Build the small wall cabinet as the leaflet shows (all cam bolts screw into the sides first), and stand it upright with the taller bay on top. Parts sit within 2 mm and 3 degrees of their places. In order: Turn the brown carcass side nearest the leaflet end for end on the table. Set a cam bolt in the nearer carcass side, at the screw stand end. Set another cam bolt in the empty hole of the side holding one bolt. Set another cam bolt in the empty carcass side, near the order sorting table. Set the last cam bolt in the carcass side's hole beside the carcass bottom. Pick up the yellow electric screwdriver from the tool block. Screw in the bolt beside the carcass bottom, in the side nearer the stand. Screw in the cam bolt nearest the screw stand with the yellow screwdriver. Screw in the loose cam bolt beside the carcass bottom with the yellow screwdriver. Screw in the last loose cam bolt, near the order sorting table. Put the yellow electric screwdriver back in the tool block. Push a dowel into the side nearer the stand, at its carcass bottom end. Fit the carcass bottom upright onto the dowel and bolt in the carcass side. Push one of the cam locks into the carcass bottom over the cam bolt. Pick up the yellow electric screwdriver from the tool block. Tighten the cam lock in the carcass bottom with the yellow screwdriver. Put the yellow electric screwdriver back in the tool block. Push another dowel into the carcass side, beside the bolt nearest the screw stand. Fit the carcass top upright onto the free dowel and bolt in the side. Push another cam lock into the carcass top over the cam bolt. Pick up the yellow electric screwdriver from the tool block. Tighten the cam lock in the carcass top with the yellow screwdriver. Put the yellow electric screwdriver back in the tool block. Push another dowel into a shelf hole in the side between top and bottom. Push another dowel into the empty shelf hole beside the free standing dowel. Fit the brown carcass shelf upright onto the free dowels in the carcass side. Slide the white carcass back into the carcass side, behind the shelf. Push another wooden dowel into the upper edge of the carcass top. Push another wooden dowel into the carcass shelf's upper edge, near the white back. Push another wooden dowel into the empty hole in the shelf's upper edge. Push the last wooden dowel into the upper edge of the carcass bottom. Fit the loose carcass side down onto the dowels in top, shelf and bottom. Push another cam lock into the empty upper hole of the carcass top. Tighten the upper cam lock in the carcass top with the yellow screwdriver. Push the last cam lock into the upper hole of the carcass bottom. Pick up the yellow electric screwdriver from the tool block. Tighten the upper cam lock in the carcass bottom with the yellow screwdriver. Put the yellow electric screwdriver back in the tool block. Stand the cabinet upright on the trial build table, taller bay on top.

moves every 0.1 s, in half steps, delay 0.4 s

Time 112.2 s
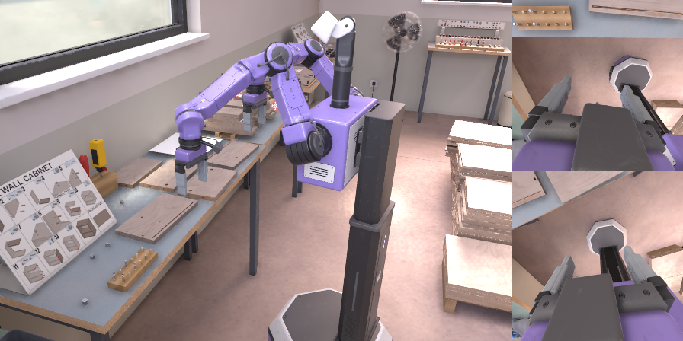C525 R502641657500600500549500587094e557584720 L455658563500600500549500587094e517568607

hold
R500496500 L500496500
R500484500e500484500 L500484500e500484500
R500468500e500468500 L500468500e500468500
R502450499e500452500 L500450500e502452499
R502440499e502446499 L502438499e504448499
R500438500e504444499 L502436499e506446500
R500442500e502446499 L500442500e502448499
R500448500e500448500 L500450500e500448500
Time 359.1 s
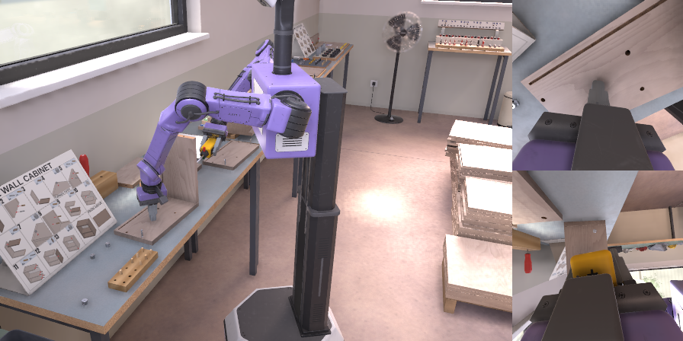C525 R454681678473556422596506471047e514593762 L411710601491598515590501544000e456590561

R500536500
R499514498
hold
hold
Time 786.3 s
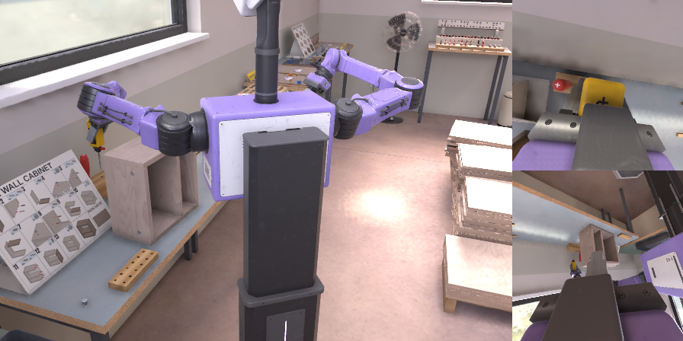C525 R542623663438573471544501410000e626596612 L347657662451585518534499594046e387592571

L501522497
L501514497
L502512499
L502510499
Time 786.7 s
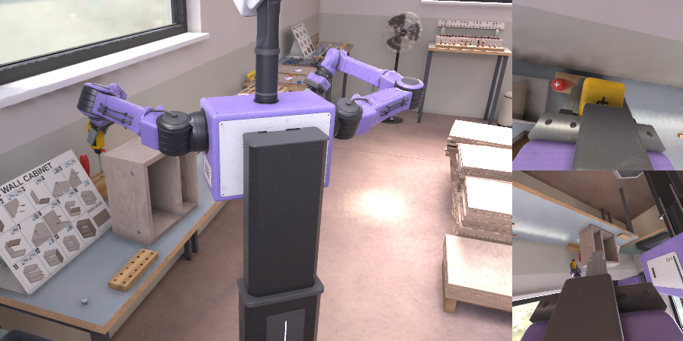C525 R543623663438573471544501410000e626596612 L347659661451585518534499594046e386593571

L502510499
hold
hold
hold
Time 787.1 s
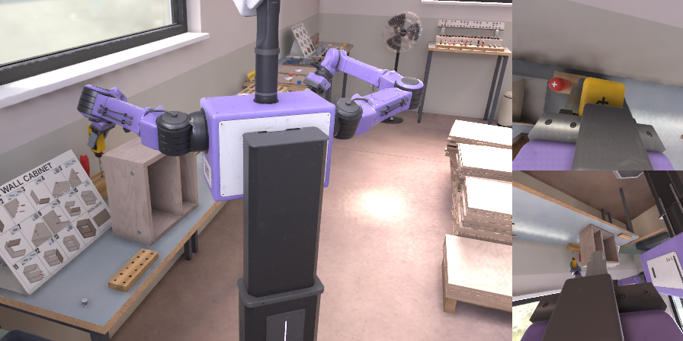C525 R542623663438573471544501410000e626596612 L347663661451586518534499594046e386594571

hold
L501514497
L501532497
L502548499499500498500
L502550499e502530512
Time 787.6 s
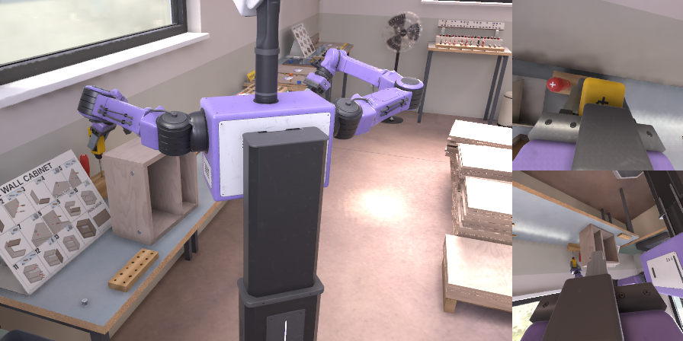C525 R542623663438573471544501410000e626596612 L347664661451585518534499594046e386595571

L504544499
L504538499
L504528499
L504522499499500498516
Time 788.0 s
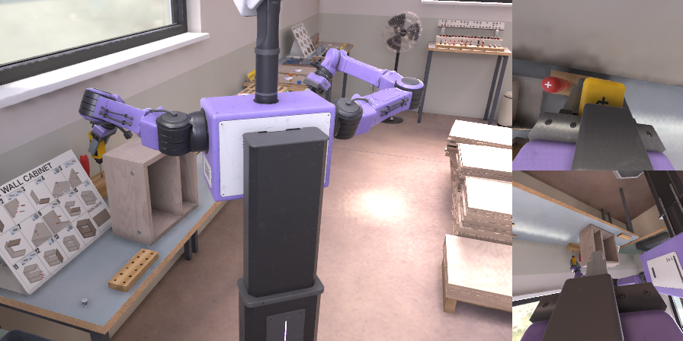C525 R542623663438573471544501410000e626596612 L347671661451585518534499594046e387598572

L504514499
hold
hold
L499500498
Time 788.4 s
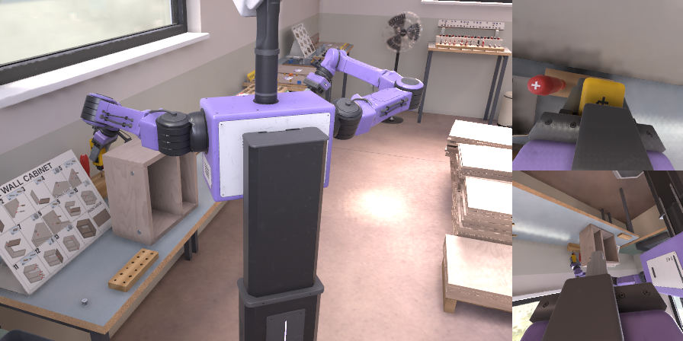C525 R542623663438573471544501410000e626596612 L347677661451585518534499594054e387601574

hold
hold
hold
L515472493500500500505
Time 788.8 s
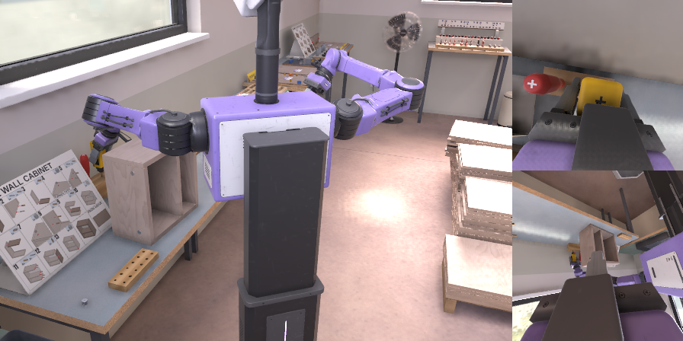C525 R543623663438573471544501410000e626596612 L347678661452586518534499594062e387602574

L532444488
L545416484
L552408479
L556400472
L558396463
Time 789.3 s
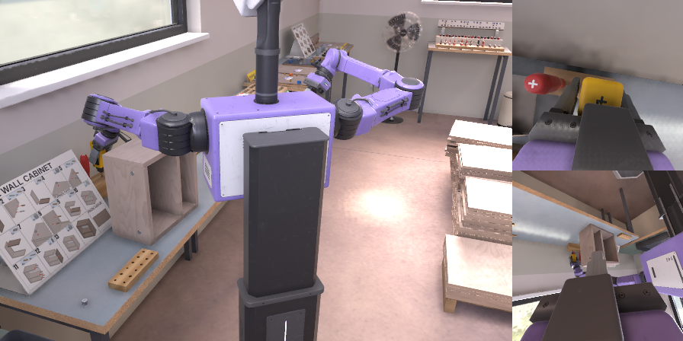C525 R543623663438573471544501410000e626596612 L348677661452586518534499594067e387601573

L558390444
L555388422e479460419
L550392400e477470400
L544398387e478488396
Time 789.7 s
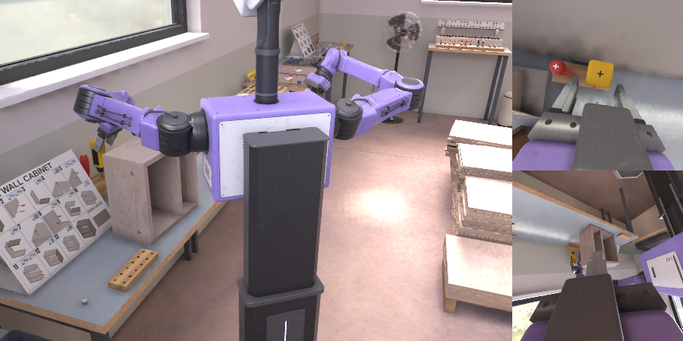C525 R543623663438573471544501410000e626596612 L356662658452586518534499594067e384592567

L539408385
L537416392
L530432409
L523448432
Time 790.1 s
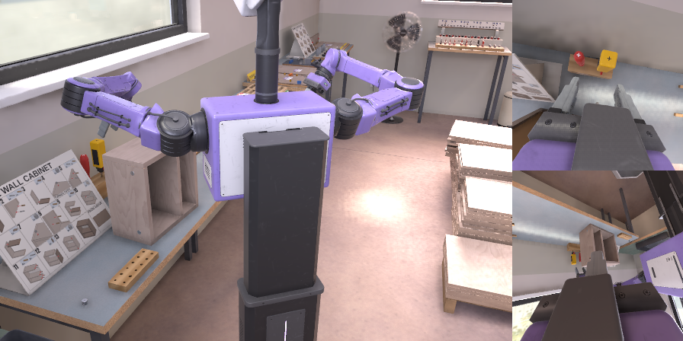C525 R543623663438573471544501410000e626596612 L367640643452586519534499594067e380584548

L515470460
L507486481
hold
hold
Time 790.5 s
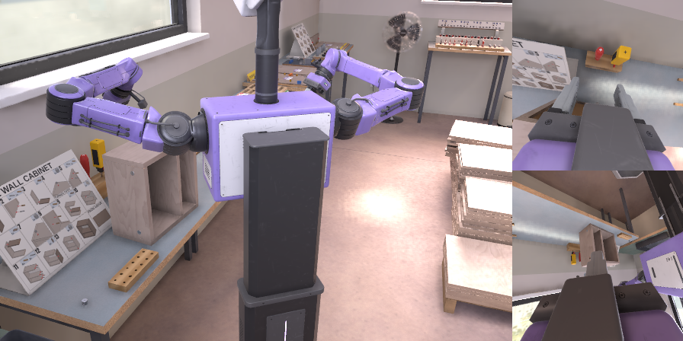C525 R543622663438573471544501410000e626596612 L372627627452586519534498594067e378586535

hold
B500500501
B500500507
B500500518
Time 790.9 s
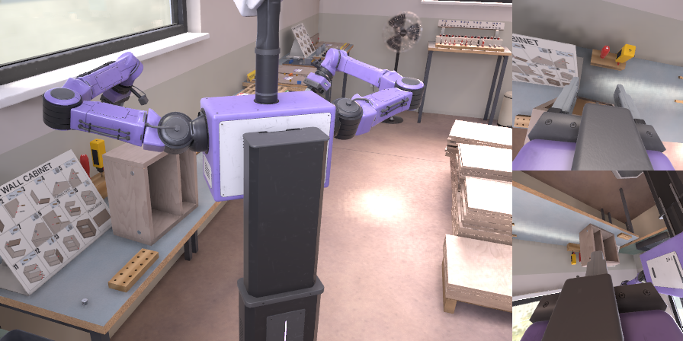C525 R543623663438573471544501410000e626596612 L374624622452586518534499594067e378587532

R498500501 B500500533
B500500546
R494500500 L495500497 B500500557
L494500495 B500500566
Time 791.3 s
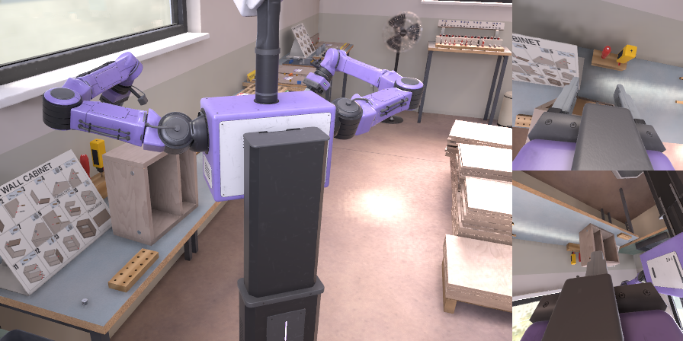C525 R541623663439573470545501411000e625596612 L373624620452586517533499594067e378587531

B500500573
B500500577
R499498498 L501500497 B500500579
B500500579
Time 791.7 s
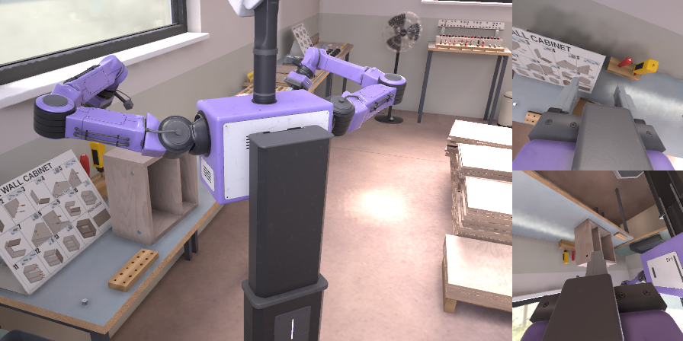C525 R523623666443573462556501417000e615596625 L363624600450586511520499598067e380587515

B500500576
B500500570
B500500563
B500500553
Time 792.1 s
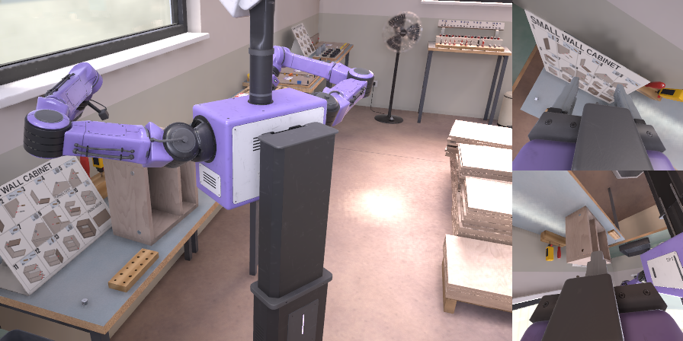C525 R494623665453573450573501432000e593596646 L352624565449586499497499600067e387587486

R503500501 L501498504 B500500542
B500500529
R503500503 B500500515
R505500503 L501500504 B494500504
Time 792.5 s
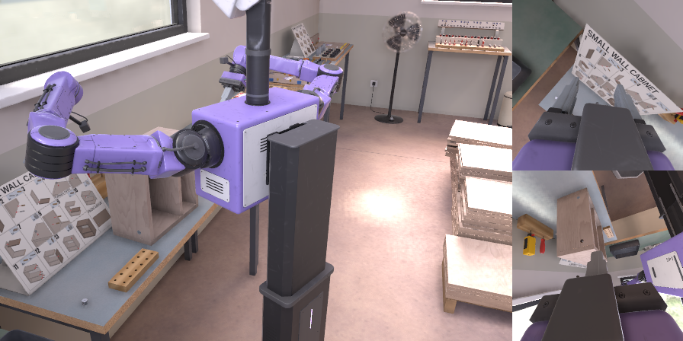C525 R467622658465573442586501449000e564595662 L349624530450586488476499597067e403587457

B481500499
L504498501 B466500499
B458500500
R512494490 B461500500
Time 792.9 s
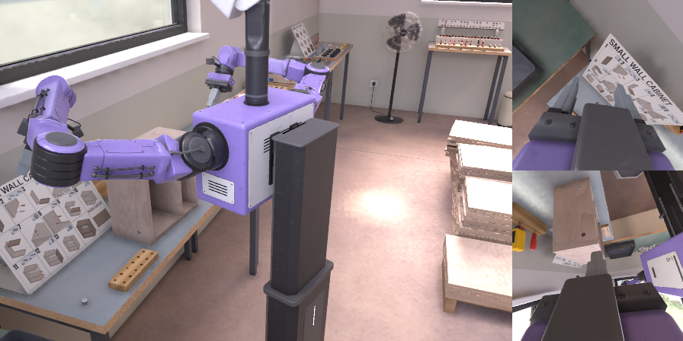C525 R460622655468573440589501454000e557596664 L350624521451586486471499596067e407587452

B474500500
B490500502
B500500510
B502500522
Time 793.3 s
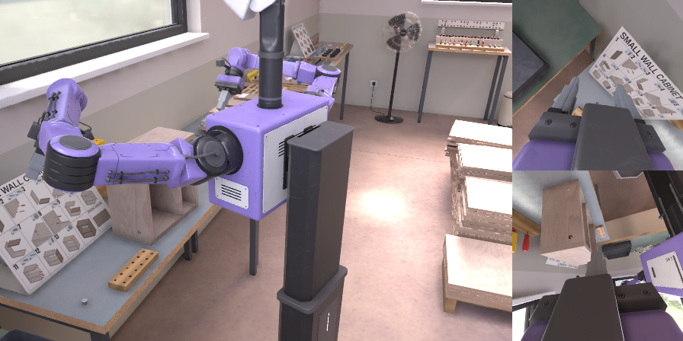C525 R472622647468573440589501454000e567596657 L361624514451586485471499596067e416586445

L496502499 B501500535
R505492490 B500500545
R507492487 B500500555
L503500495500500500500 B500500564
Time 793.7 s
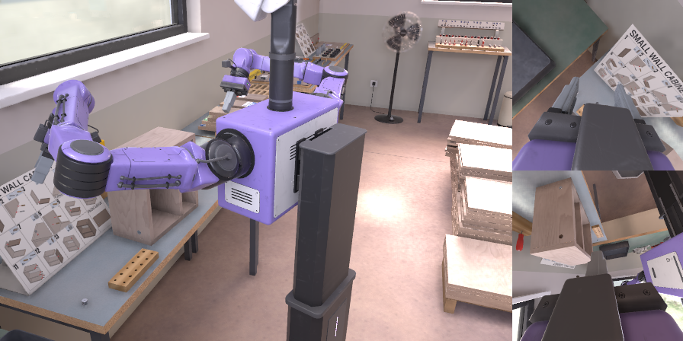C525 R471623644470573439590501456000e569596655 L364624508451586484468500595067e424586439

R492504502 B500500572
B500500577
B500500580
L505498494 B500500581
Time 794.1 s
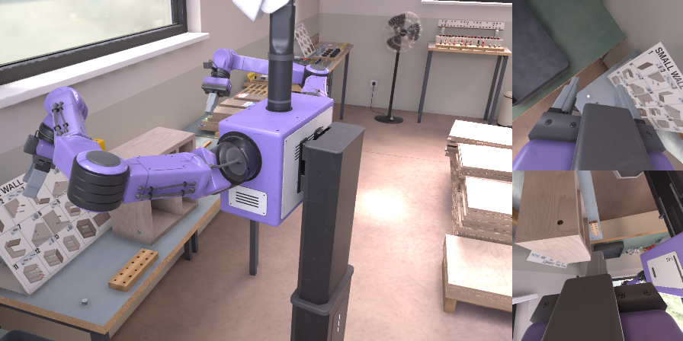C525 R458622635477573436595501468000e555596658 L369623486453586478457499590067e433587428

B500500581
B500500580
B500500576
B500500569
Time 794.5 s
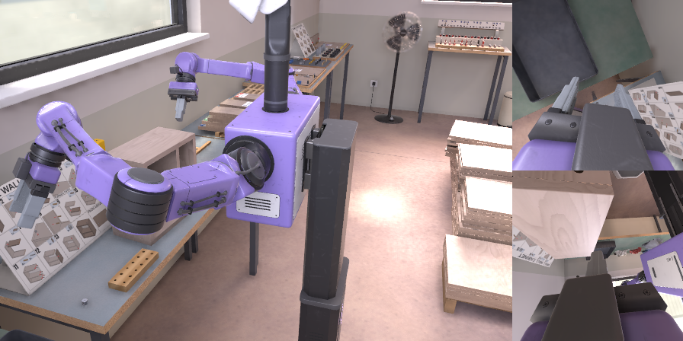C525 R434623617492573432599501490000e525596661 L381624452460586468438500578067e456587410

B500500561
B500500552
R503498501 L501498502 B500500542
B500500530
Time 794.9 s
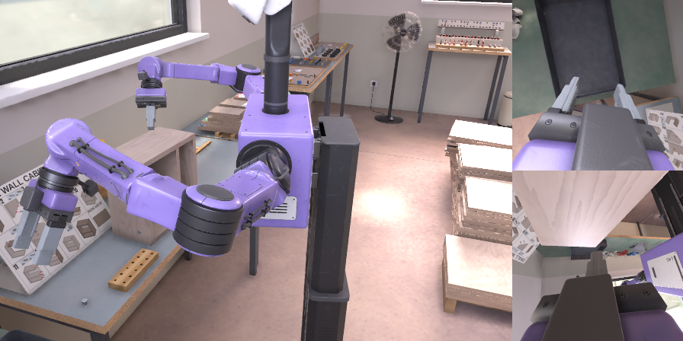C525 R416623594508573432599501512000e494596657 L401624421468586460422500562067e485587397

R501500504 L497498503 B500500518
L497500503
R501500504 L497500505
R501500504
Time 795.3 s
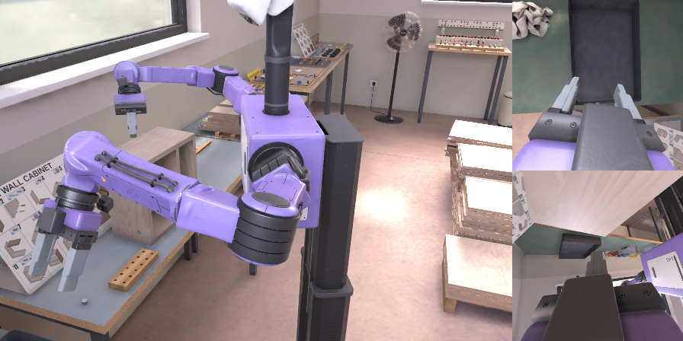C525 R408622577517573434596501526000e474595650 L417624404474586456414499551067e505587392

hold
R500500500
L499500498
hold
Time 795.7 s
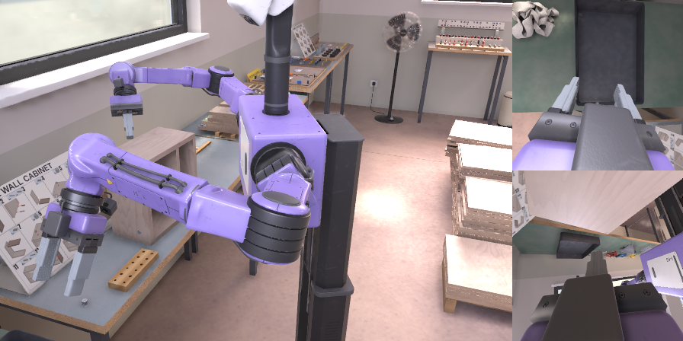C525 R407622575519573434596501528000e470596649 L419624402475586455413500549067e509586392

hold
hold
R521518479504494507524
R542536453511486513500
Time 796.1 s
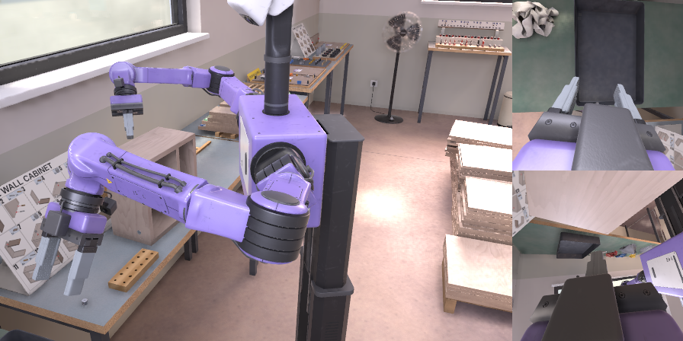C525 R407622575519573434596501528000e470596649 L419624403475586455413500549067e509586392

R566558425517478522500
R578570408521472527500
R581580399522468531500
R578584396525466532500
R571588392525464534500
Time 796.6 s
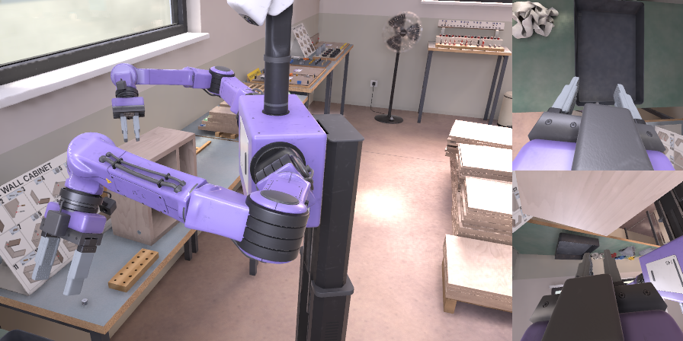C525 R411626571518576438594504533024e471596649 L419624403475586455413500549067e508586392

R560592391527462538500
R544598387529460539500
R525602385530460541500e379474383
R497604385530458541500e376480353
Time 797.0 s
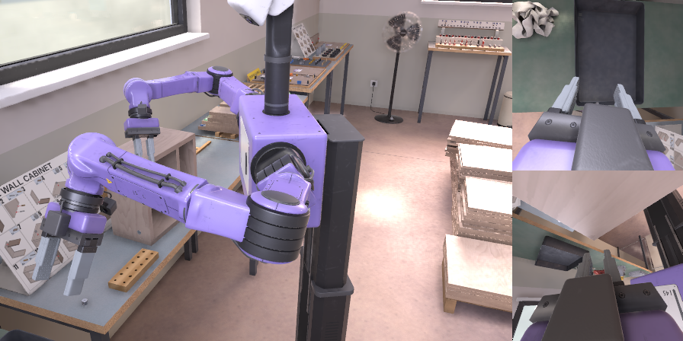C525 R423638556514586451586514549024e468595648 L419624402475586455413500549067e508586392

R473606389530458543500e388490336
R444602396530458543500
R422600405530458543500
R401594414528460542500
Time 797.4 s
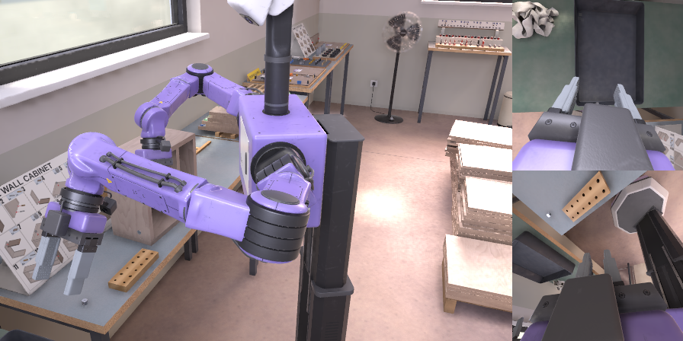C525 R432658534501596471565521573024e445590627 L419624403475586455413500549067e508586392

R387590420527462540500
R377584428527464538500
R370580434526464536500
R370572440523468535500
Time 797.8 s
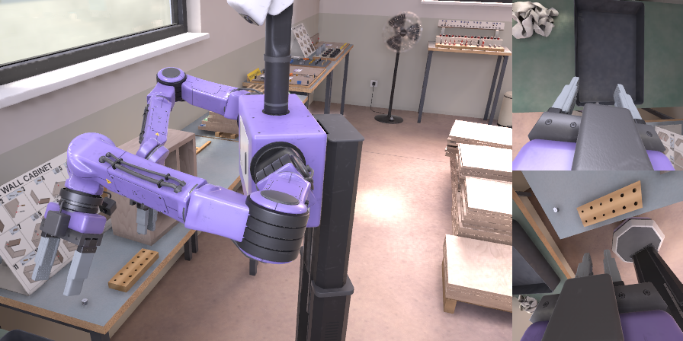C525 R423676516483598487539519590024e432590598 L419624402475586455413500549067e508586392

R374564447520470531500
R394552458517476526500
R416538468512482519500
R450520480506490513500
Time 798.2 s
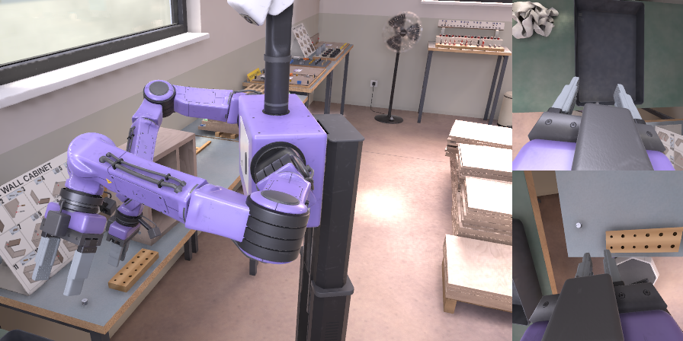C525 R405689505466594496518511598024e430595580 L419624402475586455413500549067e508586392

hold
R491500499501498504500
hold
hold
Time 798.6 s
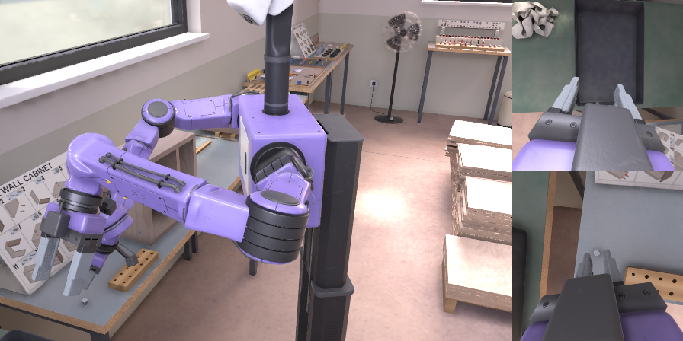C525 R386699497453588500501501600024e432604564 L419624402475586455413500549067e508586392

R501518502500496500500
R501536502500492500500
R501548502500488500500
R500546500498490501500
